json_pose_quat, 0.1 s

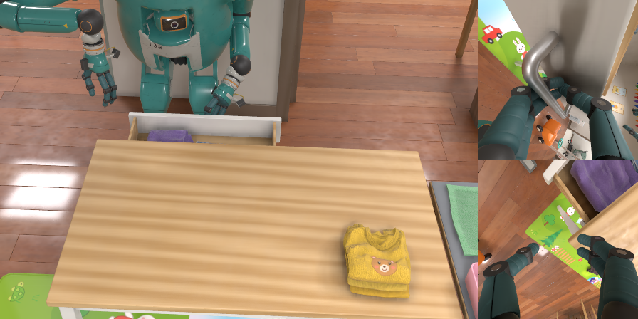R 402 -179 888, 13 0 -99, 64 77 9, 59, tips 0 -39 145, 12 38 146, -12 38 147. L 287 128 698, 71 -45 -54, 46 -29 84, 0, tips 0 8 143, 12 0 142, -12 -1 145. Base. Camera 1845 270 1993, -73 -1 -68, -4 100 2
{"right": {"position": [0.402, -0.179, 0.888], "rotation": [0.063, 0.341, 0.937, 0.024], "gripper": 0.059, "thumb": [0.000, -0.039, 0.145], "index": [0.012, 0.038, 0.146], "middle": [-0.012, 0.038, 0.147]}, "left": {"position": [0.287, 0.128, 0.698], "rotation": [0.419, 0.771, 0.422, 0.230], "gripper": 0.000, "thumb": [0.000, 0.008, 0.143], "index": [0.012, 0.000, 0.142], "middle": [-0.012, -0.001, 0.145]}, "base": [0.000, 0.000, 0.000]}

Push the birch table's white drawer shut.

{"right": {"position": [0.403, -0.179, 0.888], "gripper": 0.060}, "left": {"position": [0.312, 0.128, 0.697], "rotation": [0.419, 0.770, 0.422, 0.231], "thumb": [0.000, 0.011, 0.144], "index": [0.012, -0.006, 0.147], "middle": [-0.012, -0.004, 0.147]}}
